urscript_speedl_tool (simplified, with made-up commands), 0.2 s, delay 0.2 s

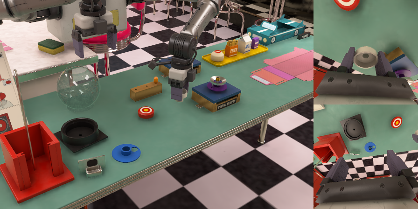R -169 428 1008, 0 100 0, 81 0 59, 94. L 91 642 1130, 0 100 0, 41 0 91, 50. Camera 731, 1 52 85, 100 -2 0

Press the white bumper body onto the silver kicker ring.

right: speedl(in_tool([0.000, 0.000, 0.000, 0.00, 0.00, 0.00]), a=5)
right: rq_move(0)
left: speedl(in_tool([-0.104, 0.183, -0.057, 0.00, 0.00, 0.00]), a=5)
left: rq_move(150)
